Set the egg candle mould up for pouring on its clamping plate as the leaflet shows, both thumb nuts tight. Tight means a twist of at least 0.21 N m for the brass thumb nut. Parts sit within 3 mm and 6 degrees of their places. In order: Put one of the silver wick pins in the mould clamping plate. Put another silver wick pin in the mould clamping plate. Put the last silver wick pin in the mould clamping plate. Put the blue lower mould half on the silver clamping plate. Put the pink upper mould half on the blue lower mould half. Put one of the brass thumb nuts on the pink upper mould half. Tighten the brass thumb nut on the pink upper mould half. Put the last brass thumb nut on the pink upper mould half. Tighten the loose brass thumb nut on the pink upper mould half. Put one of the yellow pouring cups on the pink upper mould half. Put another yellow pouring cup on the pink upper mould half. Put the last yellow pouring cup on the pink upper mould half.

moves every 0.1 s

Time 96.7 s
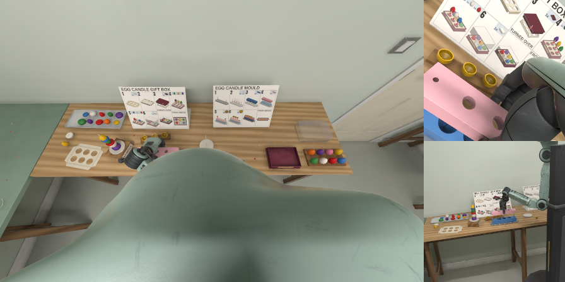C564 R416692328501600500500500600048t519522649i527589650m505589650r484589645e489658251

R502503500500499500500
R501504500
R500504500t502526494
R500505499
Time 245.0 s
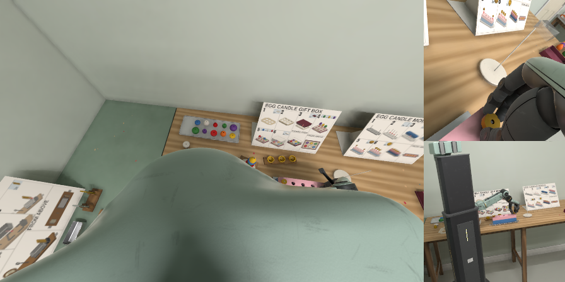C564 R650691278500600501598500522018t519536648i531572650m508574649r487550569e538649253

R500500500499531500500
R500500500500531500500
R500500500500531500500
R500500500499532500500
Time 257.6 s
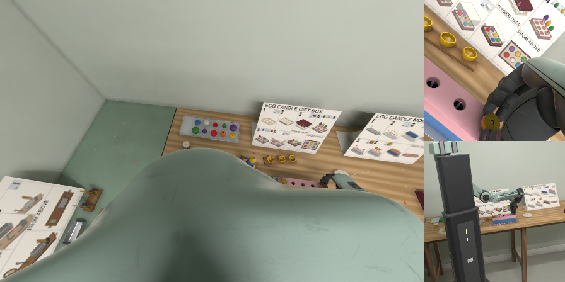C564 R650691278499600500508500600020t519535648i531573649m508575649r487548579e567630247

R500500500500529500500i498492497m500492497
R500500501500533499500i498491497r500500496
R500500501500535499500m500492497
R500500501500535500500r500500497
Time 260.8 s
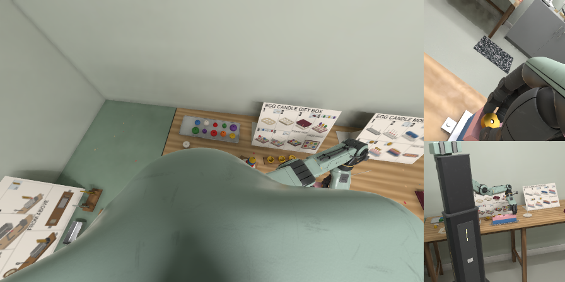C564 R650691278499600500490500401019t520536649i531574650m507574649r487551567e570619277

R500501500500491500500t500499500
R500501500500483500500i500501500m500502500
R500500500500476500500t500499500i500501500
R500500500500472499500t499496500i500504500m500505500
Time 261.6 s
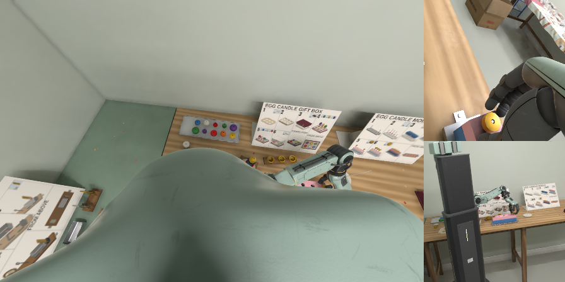C564 R650691278499600500559501419036t519528649i531583650m508584649r487549574e549641268

R499499499501463499500r500500505
R500499499500465499500r500500503
R500500500501466499500
R500501500501467499500r500500501
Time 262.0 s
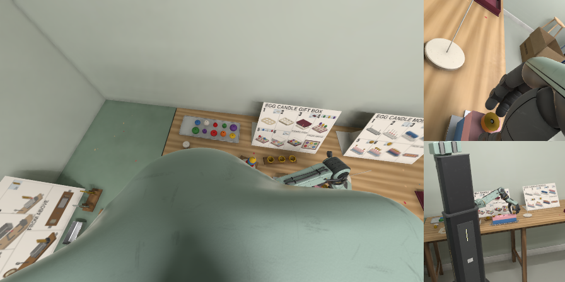C564 R650691278499600500592501462035t519529649i531583650m509583649r487549579e539648260

R500500499501468499500
R500499500501469500500
R500500500501469500500
R501500500501469500500
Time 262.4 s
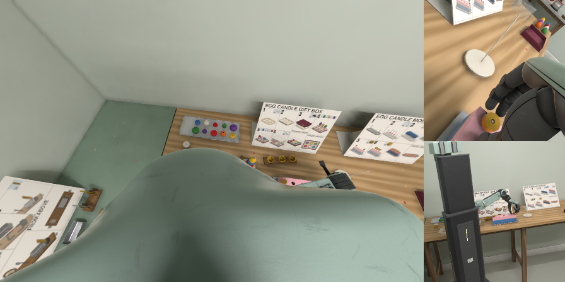C564 R650691278500600499600501510035t519529649i531583650m509583649r487548579e537650255

R501500500501469500500
R501499500501469500500
R500500499501468500500
R500499499501468500500
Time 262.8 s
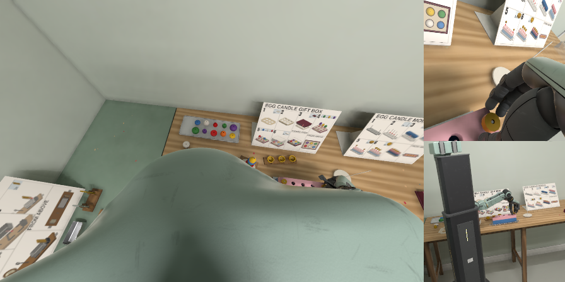C564 R650691278500600499584500555035t519529649i531583650m509583649r487548579e542647251

R500499500501467501500
R501499500501465501500
R501500500501464501500
R500499500501465501500t500503500i500497500m500498500
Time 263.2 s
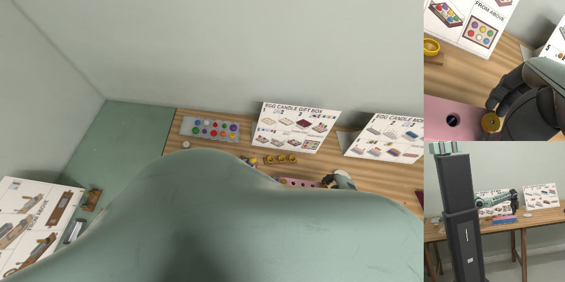C564 R650691278501600499544500590035t519529649i531583650m509583649r487548579e555640248

R500499500501468501500t500505500i500495500m500496500
R500499500501470501500t500505500i500495500
R500498500500471501500t500505500i500495500m500496500
R500498500500475501500t500504500i500495500m500496500
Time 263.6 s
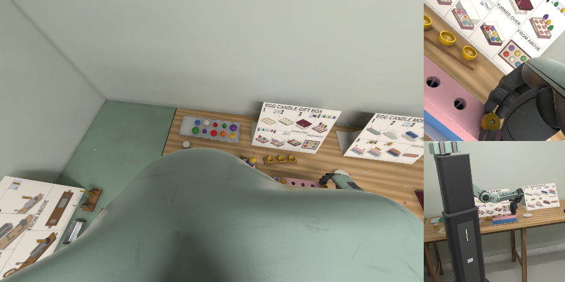C564 R650691278500600500498500600025t520534649i531578650m509579649r487548579e570627247

R500499500500480501500t500499500i500495500m500496501
R500499500500489500500i500495500m500496501
Ri500497500m500495500
R499500500500507500500i499500500m500494500
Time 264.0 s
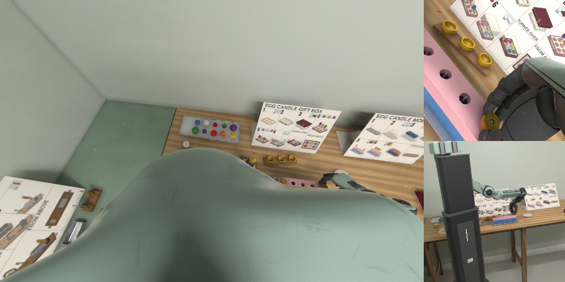C564 R650691278500600500479500598022t520533649i531574650m509575651r487548579e576619248

R500500500500515500500t500508498i499496498m499497498r500500499
R500500499500522500500t501516496i499493498m499495497r500500497
R500500499500527500500t502522494i499490497m499492495r500500496
R500500500500529500500t502517496i499491498m500493497
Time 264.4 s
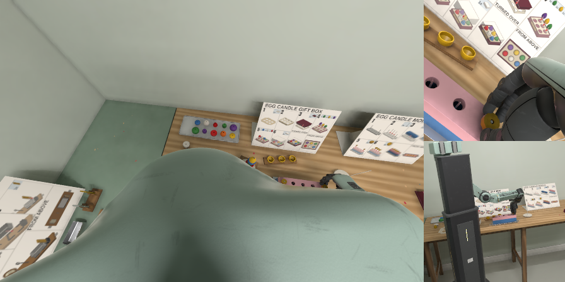C564 R650691278500600500510500599018t519536648i531572650m508573649r487549577e566630247

R499500500500530500500t503518495i498490497m500492497r500500497
R499500500500533500500r500500497
R500500500500535500500r500500497
R500500500500535499500r500501497
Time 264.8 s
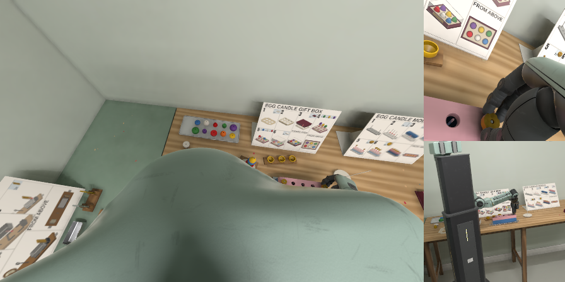C564 R650691278499600501557500582017t518536648i531572650m508573649r487549573e552642248

R499500501499534499500t504518495r500501497
R499500501499533500500
R500500500499532500500r500501497
R500500500499531500500
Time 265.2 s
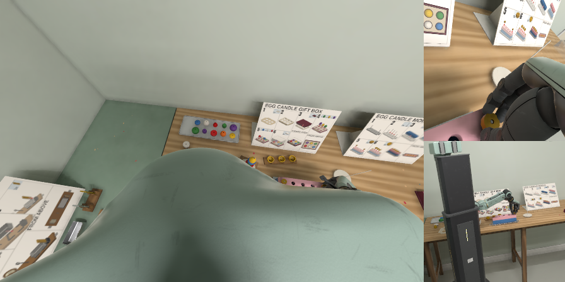C564 R650691278499600501590501543017t518536648i531572650m508573649r487550570e541648251

R499500501499531500500
R499500501499531500500t504518495r500502498
R500500501499531500500
R500500501499531500500
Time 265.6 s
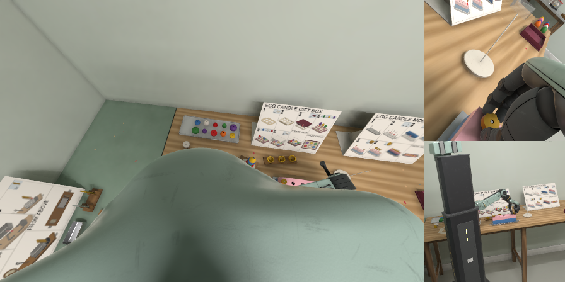C564 R650691278499600501600501497017t519536648i531572650m508573649r487552567e537650256

R500500501499531500500
R500500501499532500500
R500500501499533501500
R500500501499534501500
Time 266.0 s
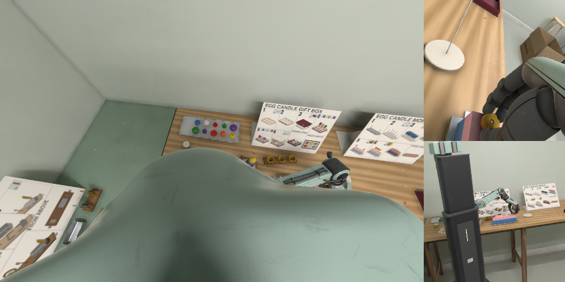C564 R650691278500600501586500450017t519537648i531572650m508573649r487552567e541647262

R500500501499535501500t505518495i497489496
R500500501499537501500
R500500501499538501500
R500500501499535501500
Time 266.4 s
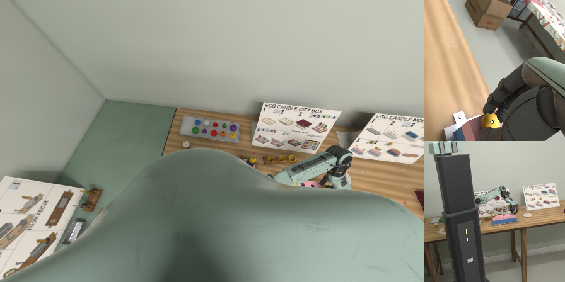C564 R650691278501600501546500411017t519536649i531572650m508573649r487552567e552639270

R500500501500531501500
R500500501500529502500
R500500500500527502500
R500500500500523501500
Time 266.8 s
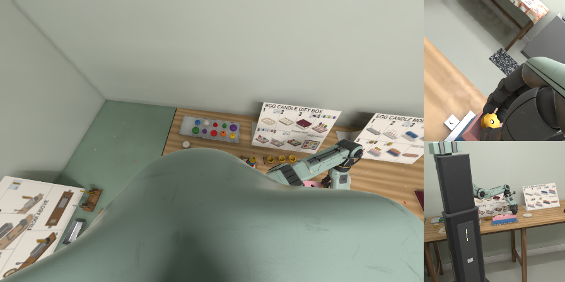C564 R650691278501600500503500400017t519536649i531572650m508573649r487552567e565626276

R500500501500515501500
R500500501500507501500
hold
hold
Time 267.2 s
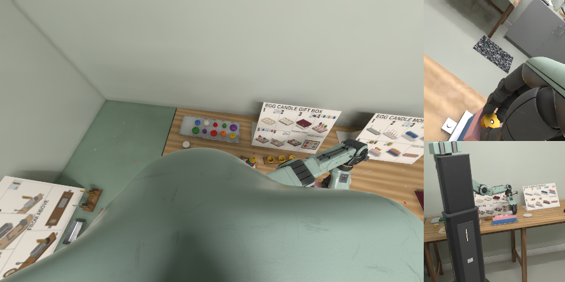C564 R650691278501600500488500401017t519536648i531572650m508573649r487552567e570620277

R500500500500499501500t504514496i499492497m500495498
R500500500500497501500t501505499i500497499m500498499
R500500501500491501500t500499500i500501500m500501500
R500500501500484501500
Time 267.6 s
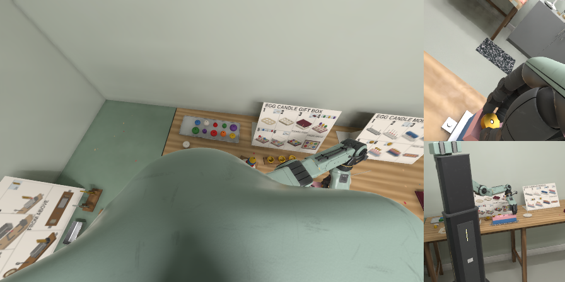C564 R650691278500600500494500400019t519536649i531573650m508574650r487552567e568622277

R500500500500477501500t500499500i499501500m500501500
R500500500500473500500t500499500m500501500
R500501500500471500500t500497500i500503500m500503500
R500501500500468500500t500493500i500509500m500507500r500498504
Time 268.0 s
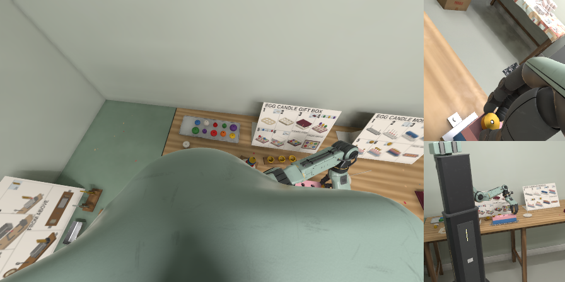C564 R650691278500600500533500406023t519533649i530575650m508576650r487552567e557634272

R499501500500465500500t500492500i500509500m500509500r500497507
R499501500500463500500t500496500i500506500m500506500r500497509
R499500500501463500500t500501500r500498508
R499500499501464500500
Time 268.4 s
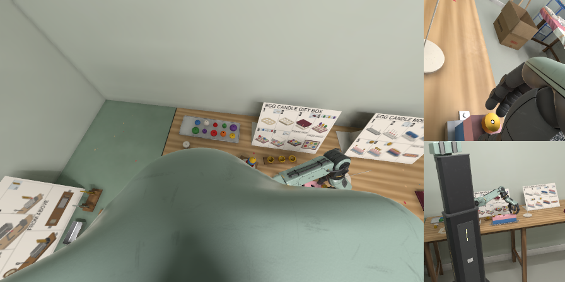C564 R650691278499600500578500437037t519527649i531583650m508584650r487549576e544645264

R499501499501466500500r500500503
R500501500501467500500r500500502
R500501500501468499500
R500501500501469499500
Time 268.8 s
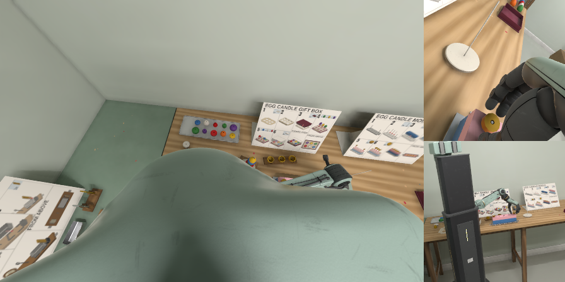C564 R650691278500600500599500483035t519529649i531583650m508584650r487548579e537649258

R500501500501469500500
R500500500501469500500
R500500499501469500500
R500501499501468501500
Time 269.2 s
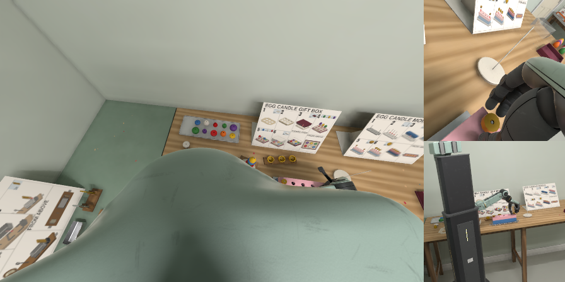C564 R650691278500600499595500530035t519529649i531583650m508584650r487548580e538649253

R500501500501468501500
R500500500501468501500
R500500500501468501500
R500500500501466501500
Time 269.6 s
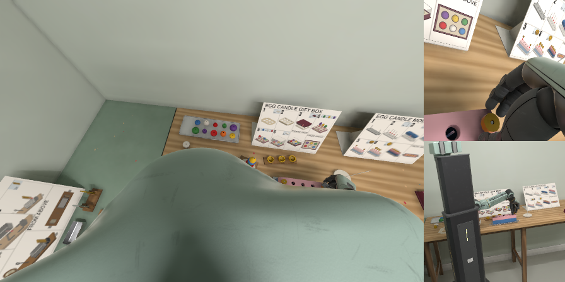C564 R650691278500600499569500572035t519529649i531583650m508584650r487548580e547645249

R500500500501464501500
R500500500501464501500t500503500i500496500m500498500
R500500499501467501500t500505500i500494500m500495500
R500499500501469501500t500505500i500494500
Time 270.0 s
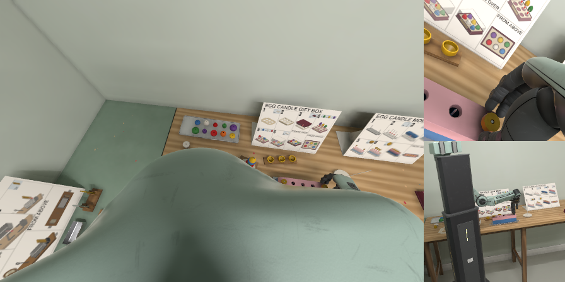C564 R650691278501600500523500597030t519532649i531580650m508582650r487548580e561635247

R500499500500470501500t500505500i500494500m500495500
R499499500500474501500t500504500i500494500m500495500
R499499500500479501500t500499500i500494500m500495500
R500499500500487500500i500493500m500495500
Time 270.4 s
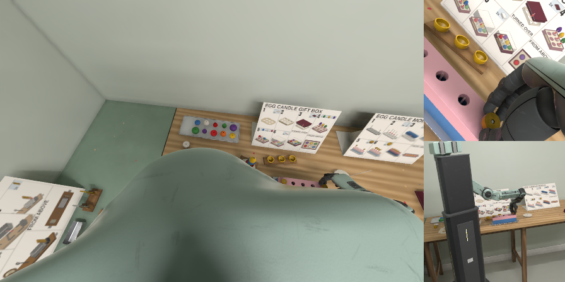C564 R650691278500600500483500599021t520535649i531574651m508576650r487548580e575621248

Rt500503499i500497499m500499500
R500499500500505501500t501512497i499495498m500498498r500500498
R500499499500514501500t501519495i498493497m500495497r500500496
R500499500500521500500t501516496m500495498
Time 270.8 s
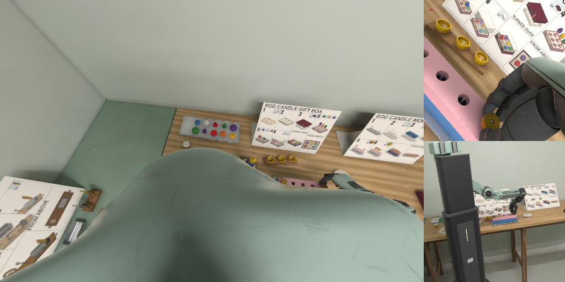C564 R650691278499600500489500599018t519536648i531573650m508574649r487548578e573622247

R499499500500526499500r500500496
R500499501500528499500t503515496i499492497m500494498r500500497
R500500501500529500500t503517495i498490497m500493497r500500497
R500500500500532500500t504519494i498490496r500501497
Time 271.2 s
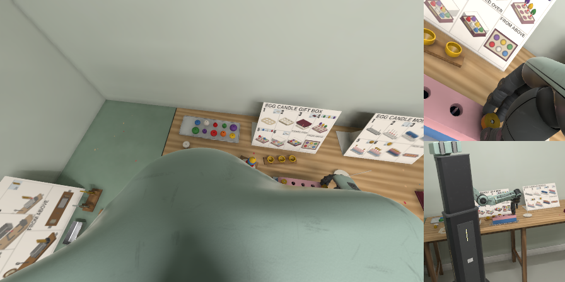C564 R650691278499600500530500595018t519536648i531572650m508574649r487548573e560636247

R500500500500535500500r500501497
R500499501500536500500r500501497
R500499501499534499500r500501497
R500499501499533499500
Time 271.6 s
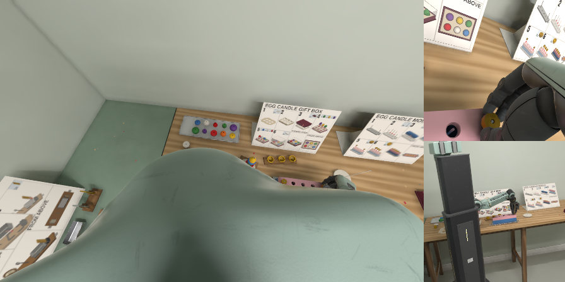C564 R650691278499600500575500566017t519537648i531573650m508574649r487550570e546646249

R500499501500532500500
R500499500500531500500i498490497r500502499
R500499500499531500500
R500499501499531500500
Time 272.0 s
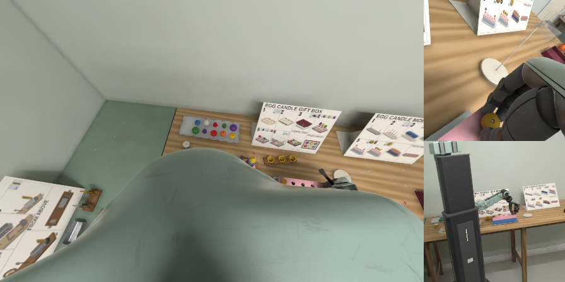C564 R650691278499600501597501523017t519537648i531573650m508574649r487552568e538649253

R500500501499531499500
R500500500499531500500
R500499500499531500500
R501500501499532501500t505518495m499492497r500500499
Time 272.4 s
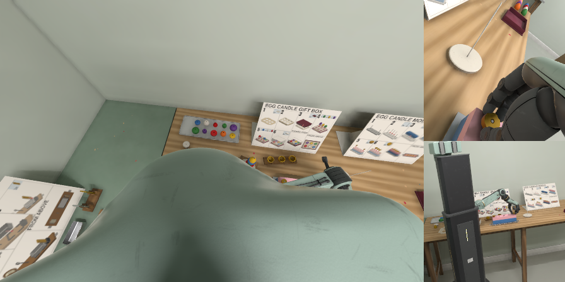C564 R650691278500600501597500476017t519537648i531573650m508574649r487552568e537649258

R501500500499533501500
R500499500499534501500
R500500500499535501500
R500500500499537501500
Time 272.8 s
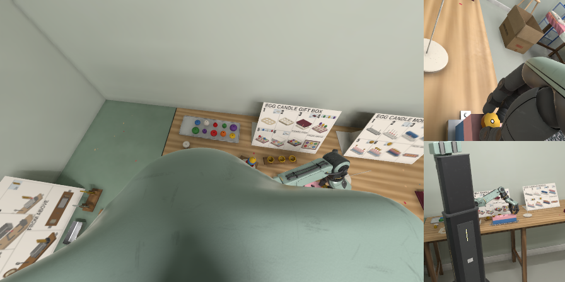C564 R650691278500600501572501431017t520537648i531572650m507573649r487552567e545644265

R500500500499538501500
R500500500499535501500
R500500500499532501500t503519494m500494497
R500500500500530501500
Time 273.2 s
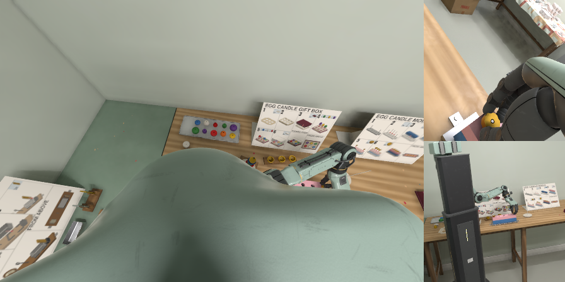C564 R650691278501600500526500403017t520537648i531572650m507573649r487552567e558633273

R500500500500528502500
R500499500500524502500
R500499500500517501500
R499499499500508501500
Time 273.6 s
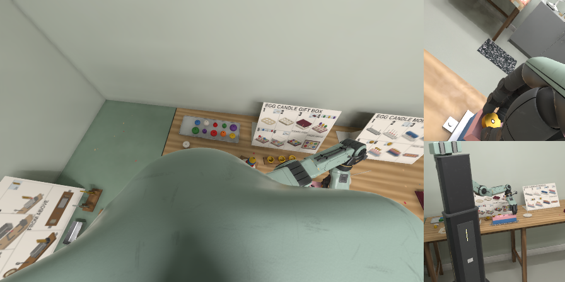C564 R650691278501600500491500400017t519537648i531573650m507574649r487552567e569621277

hold
hold
Rt504516496i498491497m500494498
R500500500500498501500t502507499i499496499m500498500
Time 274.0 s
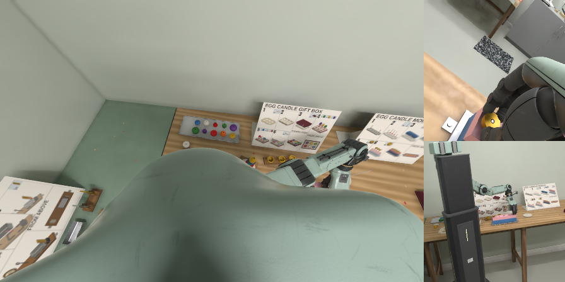C564 R650691278500600500489500401017t519537648i531573650m507574649r487552567e570620277

R500500500500492500500t499500500i500501500m500501500
R499500500500485500500t500499500
R500500500500477500500i500501500
R500500500500472500500t500500499m500501500
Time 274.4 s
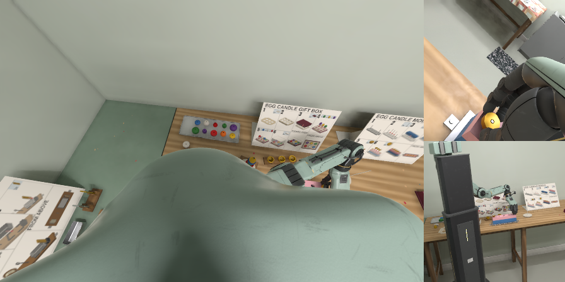C564 R650691278500600500511500401021t519535649i531574650m507575649r487552567e563628275

R499500500500471500500t500498500i500502500m500502500
R499500500500469500500t499494500i500507500m500507500r500499502
R499501499501465500500t500493500i500510499m501509500r500497507
R499501499501463499500t500495500i500507500m501506501r500497508
